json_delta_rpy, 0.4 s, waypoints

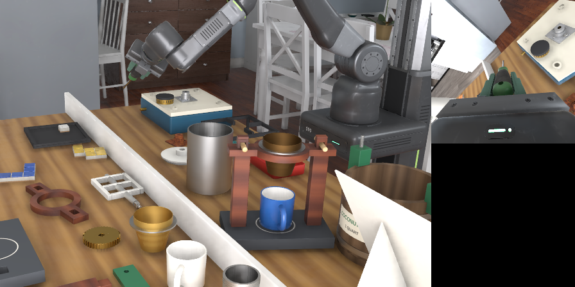R 642 -303 978, -1 -82 -57, -77 37 -52, 33. Base. Camera 1314 1323 1403, -47 -81 -34, -87 49 4

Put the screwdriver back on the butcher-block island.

{"arm": {"position": {"x": 28.0, "y": 8.8, "z": -77.9}, "rotation": {"roll": -2.4, "pitch": 33.0, "yaw": 18.8}, "grip": 0.27}}
